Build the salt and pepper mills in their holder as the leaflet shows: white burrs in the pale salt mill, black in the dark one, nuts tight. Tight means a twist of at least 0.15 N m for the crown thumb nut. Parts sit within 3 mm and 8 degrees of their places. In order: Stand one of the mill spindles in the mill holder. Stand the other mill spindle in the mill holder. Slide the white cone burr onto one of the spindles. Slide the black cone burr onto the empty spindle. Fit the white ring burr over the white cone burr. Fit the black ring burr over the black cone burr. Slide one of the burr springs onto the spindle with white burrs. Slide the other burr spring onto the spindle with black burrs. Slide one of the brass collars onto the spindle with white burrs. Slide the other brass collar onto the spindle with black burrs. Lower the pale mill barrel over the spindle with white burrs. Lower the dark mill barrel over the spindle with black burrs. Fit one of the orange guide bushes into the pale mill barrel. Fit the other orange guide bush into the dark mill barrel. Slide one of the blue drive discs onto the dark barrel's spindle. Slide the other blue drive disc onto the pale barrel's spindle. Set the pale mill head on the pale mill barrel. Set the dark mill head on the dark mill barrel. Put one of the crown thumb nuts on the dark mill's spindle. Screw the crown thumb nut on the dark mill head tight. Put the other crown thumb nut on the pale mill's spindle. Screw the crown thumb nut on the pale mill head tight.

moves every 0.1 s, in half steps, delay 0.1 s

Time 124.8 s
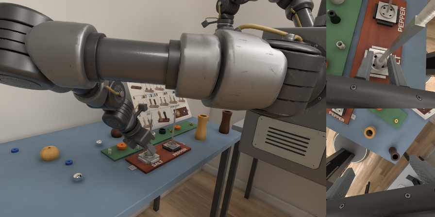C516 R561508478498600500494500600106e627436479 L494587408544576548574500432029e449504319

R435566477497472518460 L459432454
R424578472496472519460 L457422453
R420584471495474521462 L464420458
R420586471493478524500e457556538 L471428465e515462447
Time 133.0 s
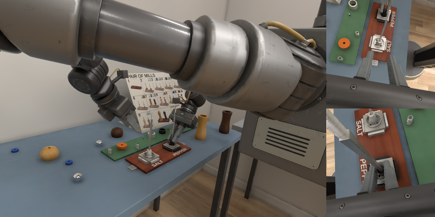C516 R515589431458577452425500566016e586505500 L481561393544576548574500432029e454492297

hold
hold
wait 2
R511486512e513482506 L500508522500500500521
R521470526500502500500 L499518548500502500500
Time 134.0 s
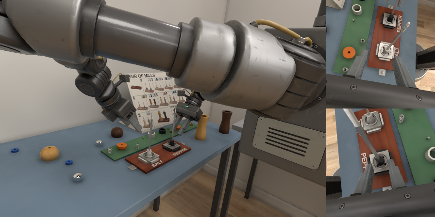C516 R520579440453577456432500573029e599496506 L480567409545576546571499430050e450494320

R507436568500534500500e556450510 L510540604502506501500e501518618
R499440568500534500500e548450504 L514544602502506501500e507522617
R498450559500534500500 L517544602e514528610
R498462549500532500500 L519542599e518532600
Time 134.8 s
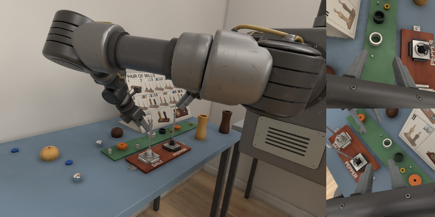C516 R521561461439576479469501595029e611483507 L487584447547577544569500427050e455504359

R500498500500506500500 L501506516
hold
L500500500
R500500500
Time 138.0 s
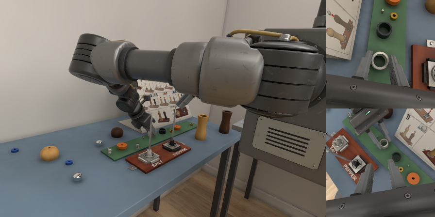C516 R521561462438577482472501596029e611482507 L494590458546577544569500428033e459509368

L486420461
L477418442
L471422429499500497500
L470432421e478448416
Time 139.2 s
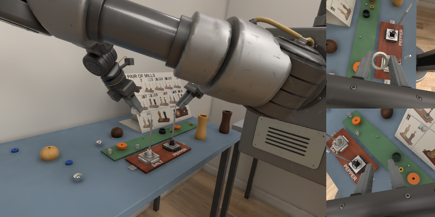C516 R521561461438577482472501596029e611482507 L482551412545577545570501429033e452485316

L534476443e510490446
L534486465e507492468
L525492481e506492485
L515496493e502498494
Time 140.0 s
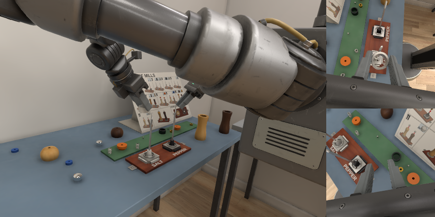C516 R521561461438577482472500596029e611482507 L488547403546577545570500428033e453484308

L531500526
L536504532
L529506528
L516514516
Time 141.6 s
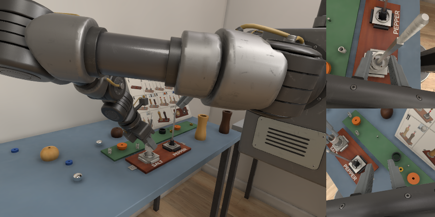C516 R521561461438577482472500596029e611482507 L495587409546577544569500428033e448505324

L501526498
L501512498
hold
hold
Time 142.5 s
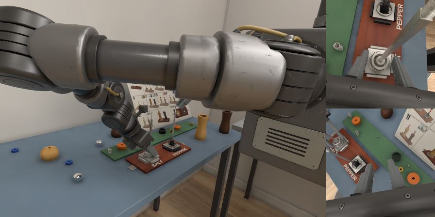C516 R521561461438577482472500596029e611482507 L495591409546577545570500428047e448507325

hold
R498508503500492500521 L489484488
R493518510502482501500 L473468476
R485544526502474501500 L446460470
R477566537500468500500 L426462470
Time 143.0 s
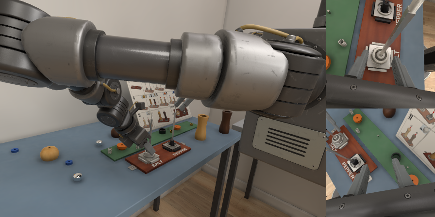C516 R520565464440577476462500592050e611487508 L490585405546577545570500428047e449504318

R470584550498468499500e477558506 L407476484500502500500
R469586552500468500500 L395492498500506500500
R476570542500472500500 L393508507498506499500
R484550530500474500500 L398512514
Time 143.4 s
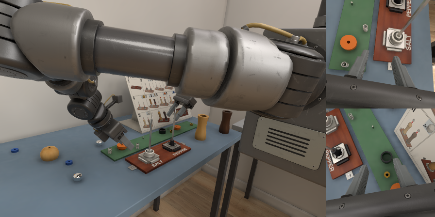C516 R514582473448577463442501581050e606498509 L469583403548576544568500426047e449501316

R491524516501482503500 L414516516
R498512506502488501500 L429514514502498501500
R502504501500494500500 L450512509502496501500
L468508504499496502500
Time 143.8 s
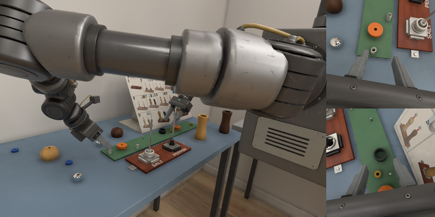C516 R513585475452577457434500575050e603501508 L454586406547576544568500427047e449503322

L483504503
hold
hold
R500498500
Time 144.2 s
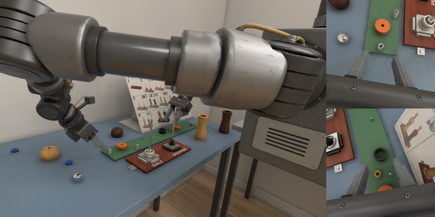C516 R513585475452576457434500575050e603501508 L452586407547577544569500428047e449503324

hold
hold
R481506485 L500500500
R464512471
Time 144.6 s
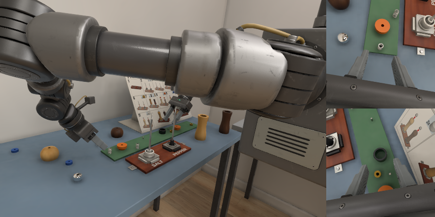C516 R512585475452576457434500575050e601501507 L452586407547577544569500428047e449503324

R460526463
R466536469
R479538481
R493530493
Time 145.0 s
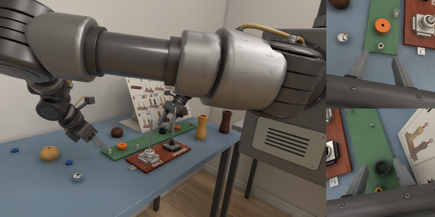C516 R505592468452577457434500575050e593506504 L452586406547577544569500428047e449503324

R500516500
hold
hold
hold
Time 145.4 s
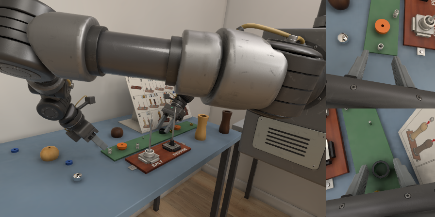C516 R505594468452576457434500575050e593508504 L452586407547577544569500428047e449503324

R500500500500500500476
hold
hold
hold
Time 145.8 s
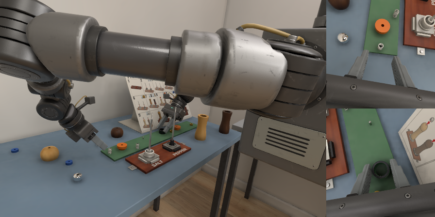C516 R504594468452576457434500575033e593508504 L452586407547577544569500428047e449503324

hold
hold
hold
R500498500502500501490
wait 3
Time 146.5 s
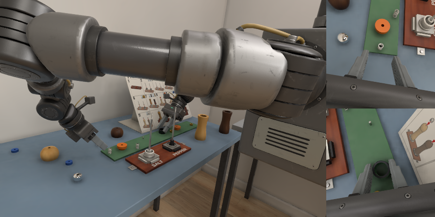C516 R504594468451577458434500575032e593508504 L452586407547577544569500428047e449503324

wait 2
R501478498
R503452495
R510424485500498500500
R521410473e522432503
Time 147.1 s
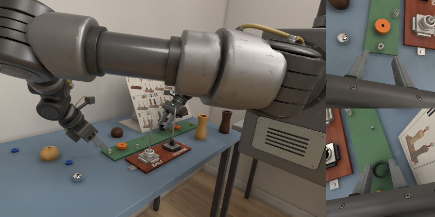C516 R505585467451576458434499575032e595502505 L452586407547577544569500428047e449503324

R531406458500496500500
R538408448
R543414442498496499500
R543418437
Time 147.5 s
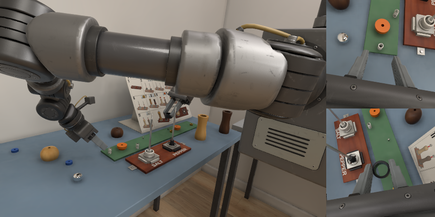C516 R512567457452576457432499574032e601488505 L452586407547577544569500428047e449503324

R542426432499500497500
R538430431501502498500
R528442434500502500500e503450485
R520454443498502499500
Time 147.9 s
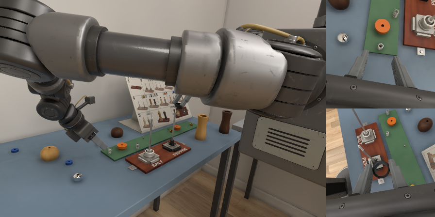C516 R520552444452577458433499574032e605478503 L452586407547577544569500428047e449503324

R512468457498502499500
R507480476
R504488488
hold
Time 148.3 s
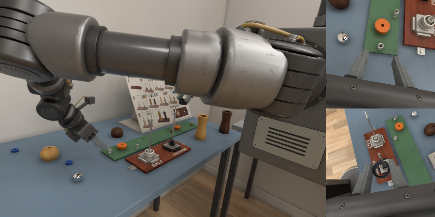C516 R522547438452577458434500575032e604473501 L452586407547577544569500428047e449503324

hold
hold
R483500486
R468500473
R462502467
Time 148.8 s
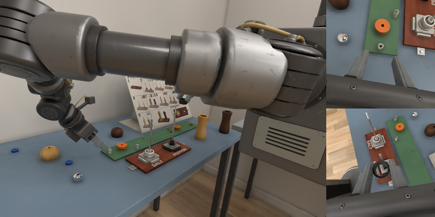C516 R520547436452577457434500575032e600473500 L452586407547577544569500428047e449503324

R468506473
R481514485
R493522495
R500534500e489518502
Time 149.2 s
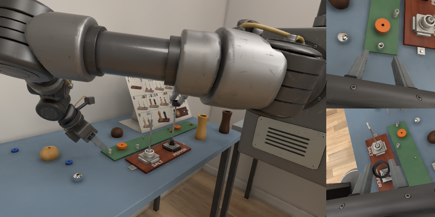C516 R514550431452577458434500575032e593475498 L452586406547577544569500428047e449503324

R503544499
R500562500
R500578500
R500588500
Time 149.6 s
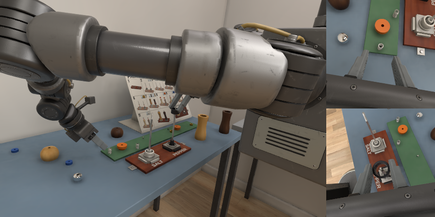C516 R514560431452577458434500575032e590484499 L452586407547577544569500428047e449503324

R502588501e481566506
R502588501e482564502
R502582501 Le498498499
R500570500
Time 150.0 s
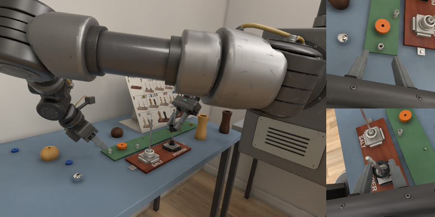C516 R514579431452577457434500575032e586497500 L452586407547577544569500428047e449503324

R500554500
R502540501
R503526499
R501514498
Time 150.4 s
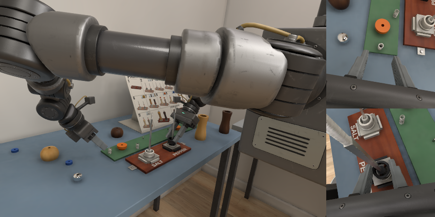C516 R514589431452577458434500575032e585505500 L452586407547577544569500428047e449503324

hold
hold
hold
R500500500500500500514 L516506516500500500482
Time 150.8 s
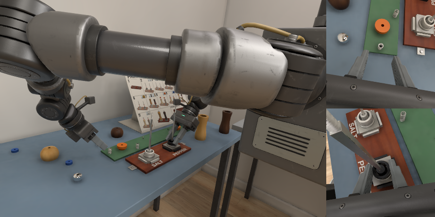C516 R514591431452577458434500575032e585506500 L452586407547577544569500428047e449503324

L532514532
L538526536
L531536529
L517536517
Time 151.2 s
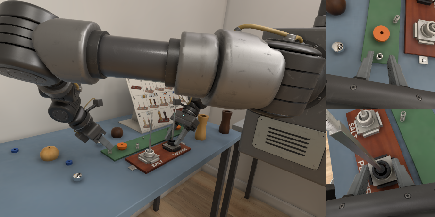C516 R514591431452577458434500575046e585506500 L458591413547577544569500428029e449506329

L507528507
L502516501
hold
hold
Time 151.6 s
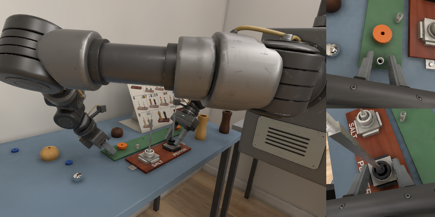C516 R514591431452577458434500575046e585506500 L459595414547577544569500428029e449509330

hold
L500500500500500500479
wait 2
L500498500
hold
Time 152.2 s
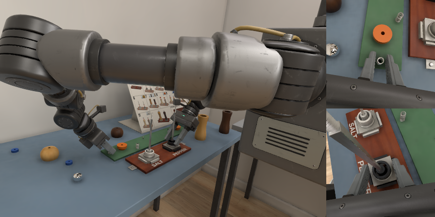C516 R514591431452577458434500575046e585506500 L459595414547577544569500428012e449509330

hold
hold
R512486511 L501478498
R524470521 L504454498
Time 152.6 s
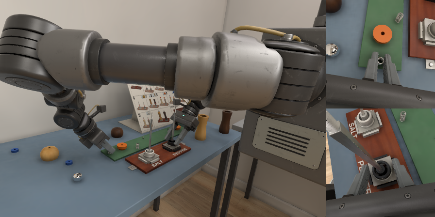C516 R515590432452577458434500575046e586505501 L459594414547577544569499428012e449508330

R533452540 L515428496e498454474
R538440551 L531414490e503446471
R529432564 L545408485500502500500e504446459
R517432567 L555410480e506454456
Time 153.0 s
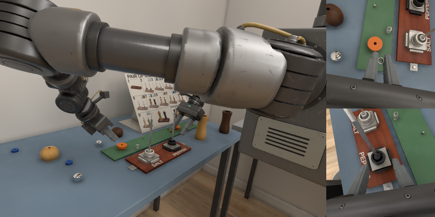C516 R522578442452577458434500575046e599496506 L464577412546577544569500428012e449498323

R504434571500500500500 L562416477e507458454
R498438569 L566418478e508462457
R498448559 L569424477e509466462
R498456549 L568426479501500498500e511468466
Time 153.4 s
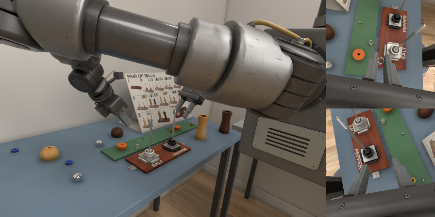C516 R522566456452577458434500575046e609487508 L478560407546577544569500427012e451490314

R498470535 L559438482
R497480522 L549450485
R498490511 L534466489498500499500
L522478493
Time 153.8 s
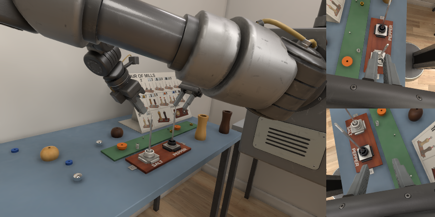C516 R522561461452577458434500575046e612484508 L488550404546577545569500428012e452485310

L512490496
hold
L500498500
hold
hold
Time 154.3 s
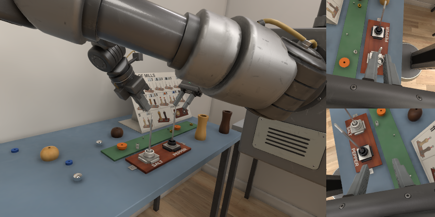C516 R522561461452577458434500575046e612484508 L489548404547577544569500428012e453485309

L516500516
L529500528
L532504532
L525510524
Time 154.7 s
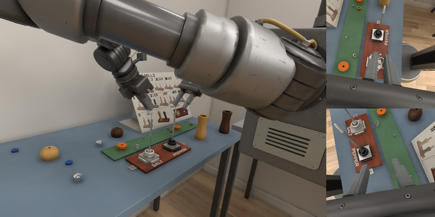C516 R522561461452577458434500575046e612484508 L494549408546577544569500428012e452484315

L514518512
L503526502
L498544499
R500500500 L498560499e493528510
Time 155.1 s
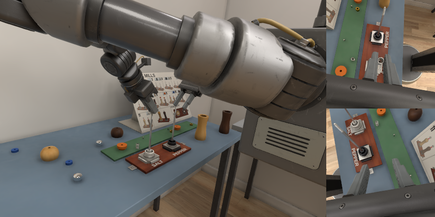C516 R522561461452577458434500575046e612484508 L495554409547577544569500428012e451487318

L500576500e490534510
L502584501e490544515
L500588500e490550515
L499588497e493552514
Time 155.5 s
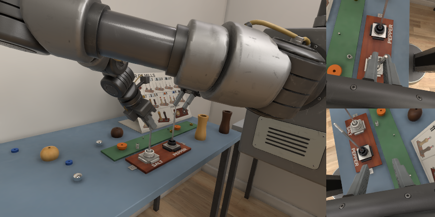C516 R522561461452577458434500575046e612484508 L495571410547577544569500428012e449496321

L500574500e494544513
L501560498e498536513
L500542500
L501528498
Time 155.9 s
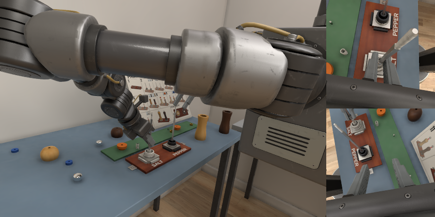C516 R522561461452577458434500575046e612484508 L495584410547577544569500428012e449504323

L500512500
L500504500
hold
hold
hold
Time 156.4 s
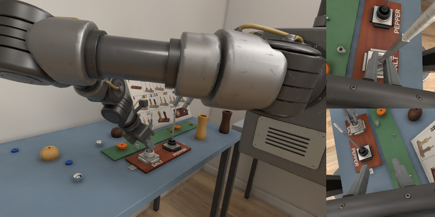C516 R522561461452577458434500575046e612484508 L495586410547577544569500428012e448505324

L500500500500498500515
L500500500500498500514
L500500500500500500500
hold
hold
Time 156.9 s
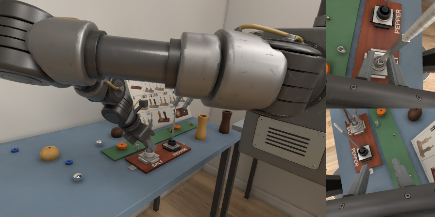C516 R522561461452577458434500575046e612484508 L495586410546577545569500428026e448505324

hold
R483502486500500500482 L490486490
R462506471 L477470477
R437512454500498500500 L463450462
R421514445500494500500e410508469 L457440453
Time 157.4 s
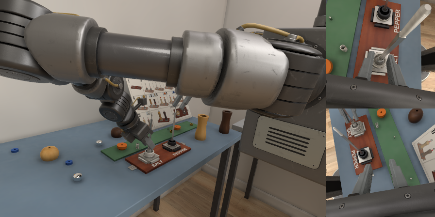C516 R517562457452577457434500575028e603485505 L492582407546577545569500428026e449502317

R418520446500484500500e402512462 L458430452
R426526452502474501500e408516458 L463430455
R440538461500468500500 L470436462
R450546468499468502500 L477448470
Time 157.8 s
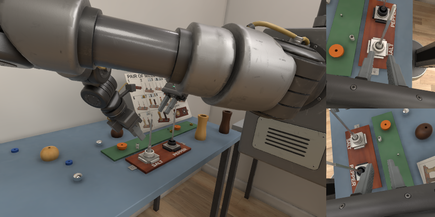C516 R501567447458577452424500565028e584489497 L484568397546576545570500428026e452495304

R453558465499474502500 L485464480
R454568458502484501500 L490476486
R459564457500496500500 L495488494
R466552462500504500500
